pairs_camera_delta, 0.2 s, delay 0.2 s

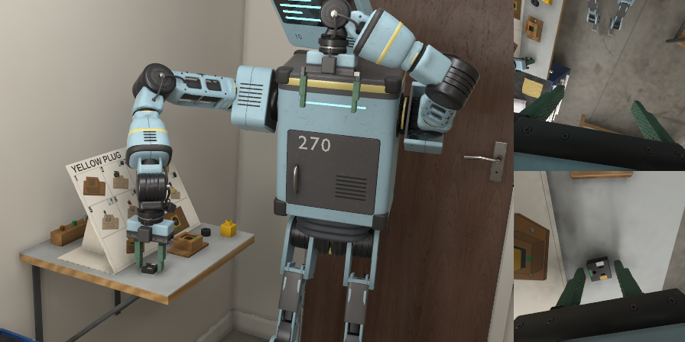R -275 241 1640, -6 96 27, 97 12 -22, 48. L 167 -156 1489, -5 96 27, 96 13 -27, 110. Base. Camera 714, 5 -96 -27

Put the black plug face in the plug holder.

R: position x=+0 y=+0 z=+0 rotation rx=-0.1 ry=+0.0 rz=+0.0 grip=-22 | L: position x=+0 y=+0 z=+0 | base forward=+0 left=+0 turn_left=+0.0
